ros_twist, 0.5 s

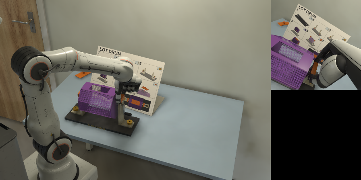R 522 12 188, -5 17 -98, 97 23 0, 28, tips 20 32 177, 21 99 178, 9 64 89, -14 61 80, -31 59 72. Base. Camera -487 -734 1116, 68 45 -58, 56 -83 1

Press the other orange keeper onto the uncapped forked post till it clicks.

twist: {linear: {x: 0.002, y: 0.001, z: -0.030}, angular: {x: 0.00, y: 0.00, z: -0.07}}
gripper: {position: 0.013}
thumb: {thumb_x: 0.000, thumb_y: 0.000, thumb_z: 0.000}
index: {index_x: 0.000, index_y: 0.000, index_z: 0.000}
middle: {middle_x: 0.000, middle_y: 0.000, middle_z: 0.000}
ring: {ring_x: 0.000, ring_y: 0.000, ring_z: 0.000}
little: {little_x: 0.000, little_y: 0.000, little_z: 0.000}
cmd_vel: {linear: {x: 0.000, y: 0.000}, angular: {z: 0.000}}
